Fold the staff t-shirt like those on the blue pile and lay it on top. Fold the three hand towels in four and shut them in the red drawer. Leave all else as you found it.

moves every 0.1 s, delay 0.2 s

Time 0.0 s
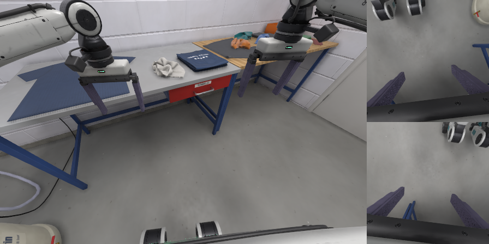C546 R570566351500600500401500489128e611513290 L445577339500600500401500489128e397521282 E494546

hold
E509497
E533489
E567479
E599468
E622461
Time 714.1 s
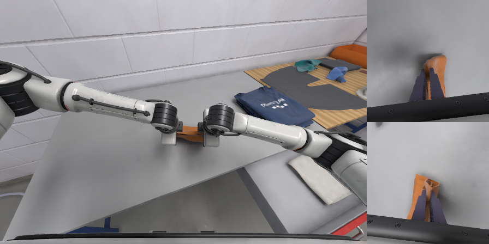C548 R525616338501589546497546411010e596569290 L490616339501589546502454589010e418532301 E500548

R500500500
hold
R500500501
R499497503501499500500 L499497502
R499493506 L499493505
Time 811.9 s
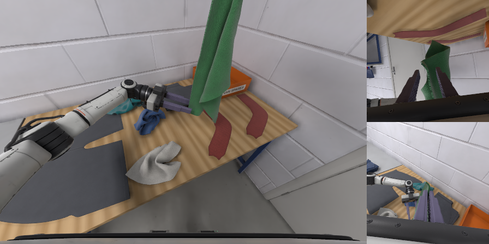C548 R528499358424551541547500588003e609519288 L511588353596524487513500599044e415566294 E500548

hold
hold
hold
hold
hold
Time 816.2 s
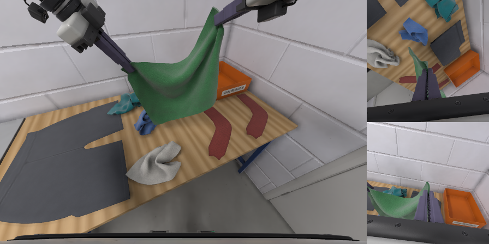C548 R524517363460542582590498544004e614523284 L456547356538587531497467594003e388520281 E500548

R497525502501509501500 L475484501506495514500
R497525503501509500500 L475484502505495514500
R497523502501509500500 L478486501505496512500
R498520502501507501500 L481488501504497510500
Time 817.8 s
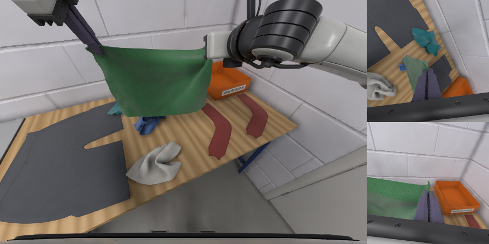C548 R522537365481538591598500521004e607529291 L436534356500588547500453588003e389508277 E500548

hold
hold
hold
hold
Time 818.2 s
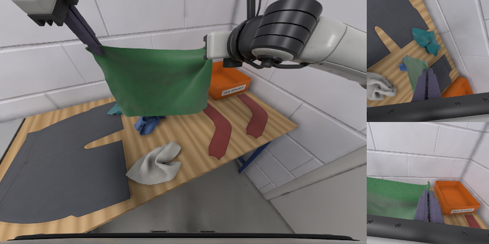C548 R522537365481538591598500521004e607529291 L436534356500588547500453588003e389508277 E500548

hold
hold
hold
hold
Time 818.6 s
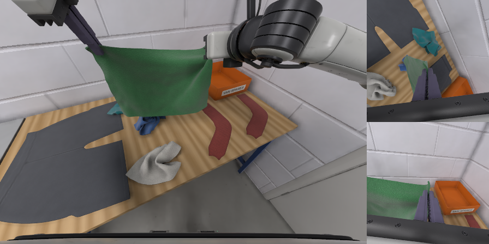C548 R522537365481538591598500521004e607529291 L436534356500588547500453588003e389508277 E500548

hold
hold
hold
hold
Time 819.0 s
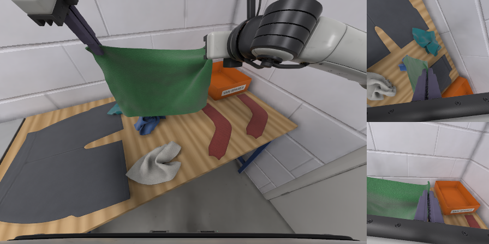C548 R522537365481538591598500521004e607529291 L436534356500588547500453588003e389508277 E500548

hold
hold
hold
hold
hold
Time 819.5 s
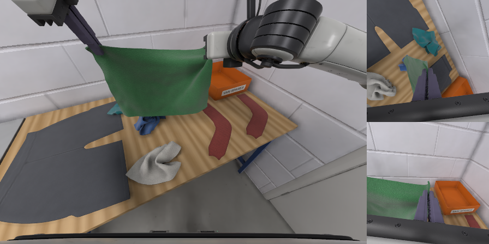C548 R522537365481538591598500521004e607529291 L436534356500588547500453588003e389508277 E500548

hold
hold
B498500505
B494500513
B490500523
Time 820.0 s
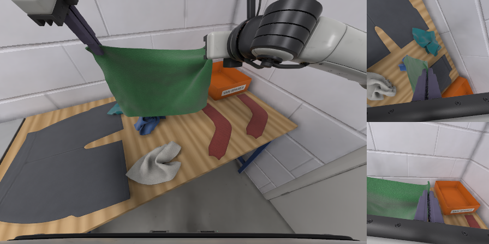C548 R522537365481538591598500521004e607529291 L436534356500588547500453588003e389508277 E500548

R499499499 B486500531
L499499499 B482499540
B478499548
R499499499 L499499499500499500500 B475499555
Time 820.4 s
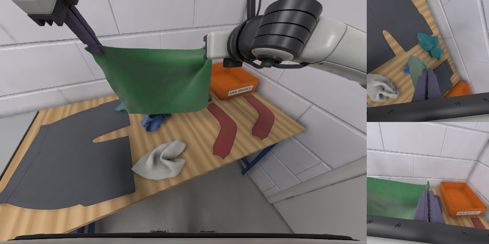C548 R522537365481538590598500521004e607529291 L436534356500588547500453588003e389508277 E500548

B473498561
L499500499 B471498567
R500500500500499500500 B468498572
B466498576
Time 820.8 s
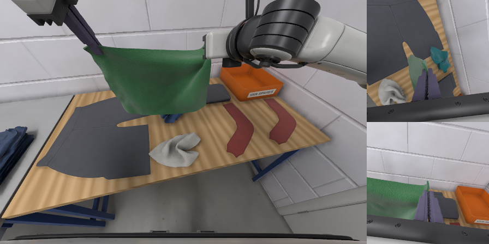C548 R522537365481538591598500520004e606529292 L436534356499588547500453588003e389508277 E500548

B466497578
B465497579
B465497580
B465498579
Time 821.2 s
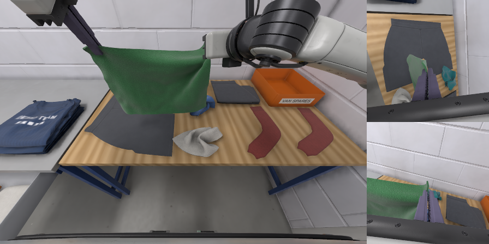C548 R521537365481538590598500521004e607529292 L436534356500588547499453588003e389509277 E500548

B466498577
L500500500 B467498575
B469498571
B471498566
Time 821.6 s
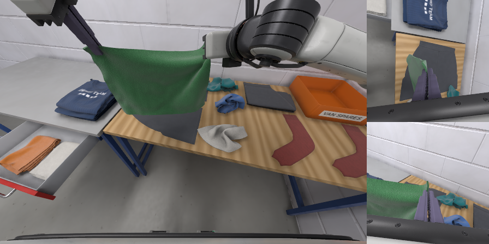C548 R521537365481538590598500521003e607529292 L436534356500588547500453588003e389509277 E500548

B473498560
R501500500 B476499553
L501500500 B480499546
L501500501 B483499538
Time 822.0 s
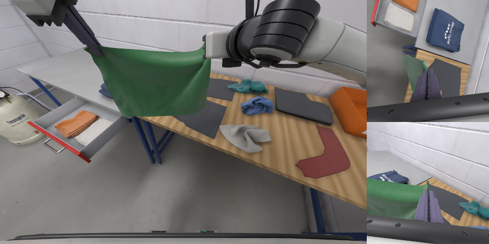C548 R521537365481538590598500521003e606529292 L436534356500588547500453588003e389509277 E500548

R501501501 B487500529
R502500500 B491500520
L501500501 B495500511
R501501500 B499500505
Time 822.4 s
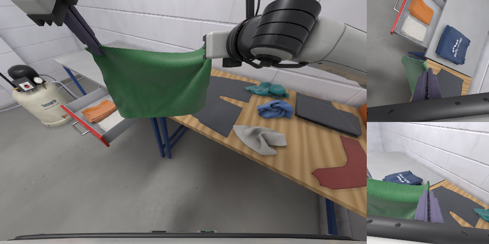C548 R522537365481538590598500521003e606529292 L436534356500588547500453588003e389509277 E500548

B501500505
B501500512
B502500519
B502500526
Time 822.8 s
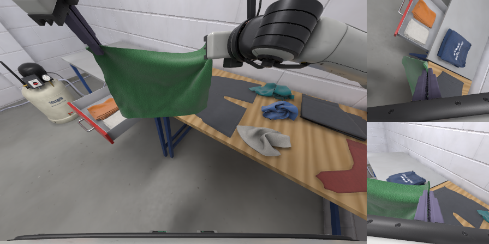C548 R522537365481538590598500521003e607529291 L436534356499588547500453588003e389508277 E500548

R499500501 B503500532
L499500500 B503500539
B504500545
B504501550
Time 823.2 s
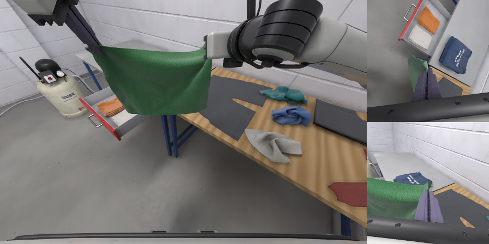C548 R522537365481538590598500521003e605529293 L436534356499588547500453588003e388508275 E500548

R499500500 B505501555
B506500560
L499500499 B506500565
B506500569
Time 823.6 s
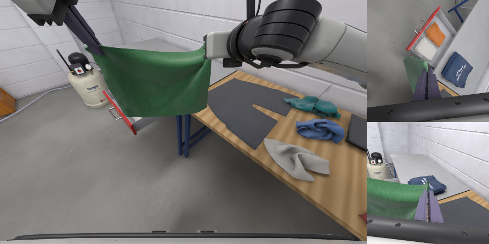C548 R522537365481538590598500521003e605529295 L436534356499588547500453588003e387508275 E500548

B506501572
R499499499 B507501575
B507500578
B507500581
